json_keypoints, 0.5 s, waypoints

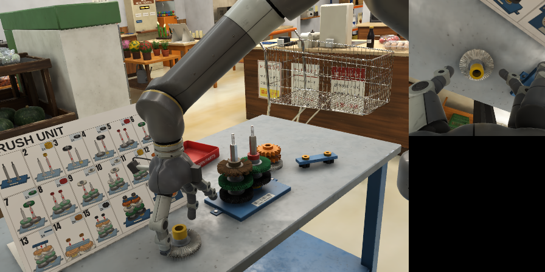R 401 528 850, 0 0 -100, 60 -80 0, 102, tips 0 -64 176, 30 124 157, 0 62 178, -30 124 157. Base. Camera -225 771 1306, 83 -43 -35, -49 -87 -9
{"arm": {"points": [401.6, 527.5, 969.5, 364.6, 576.5, 849.8, 438.0, 479.2, 849.3], "thumb": [0.0, -63.7, 175.9], "index": [30.3, 124.4, 157.0], "middle": [0.0, 61.5, 178.3], "ring": [-30.3, 124.3, 157.2]}, "base": [0.0, 0.0, 0.000]}

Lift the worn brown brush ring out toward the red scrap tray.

{"arm": {"points": [407.4, 511.6, 1027.3, 366.4, 556.3, 907.1, 449.0, 466.1, 907.6], "thumb": [0.0, -64.0, 175.7], "index": [30.3, 123.7, 157.8], "middle": [0.0, 61.7, 178.0], "ring": [-30.3, 124.3, 157.3]}, "base": [0.2, 0.0, 0.000]}
